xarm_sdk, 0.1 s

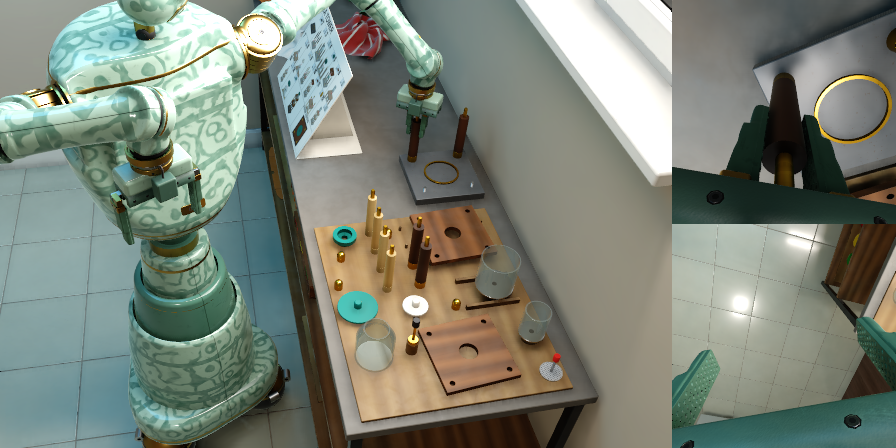R 430 -181 489, 0 0 -100, 0 100 0, 110. L 157 664 128, 0 -1 -100, 88 47 0, 25. Base. Camera 1249 -489 1314, -55 45 -70, 61 79 3
right.set_servo_cartesian([430.1, -181.3, 488.9, -179.8, 0.3, -180.0])
right.set_gripper_position(850)
left.set_servo_cartesian([157.0, 663.7, 128.1, 179.9, 0.4, 118.2])
left.set_gripper_position(196)
base.move(0.0, 0.0, 0.0)

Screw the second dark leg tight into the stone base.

right.set_servo_cartesian([430.1, -180.4, 489.1, -179.8, 0.3, -180.0])
left.set_servo_cartesian([156.8, 666.1, 127.8, 179.3, -0.5, 90.2])
left.set_gripper_position(118)
base.move(0.0, 0.1, 0.0)
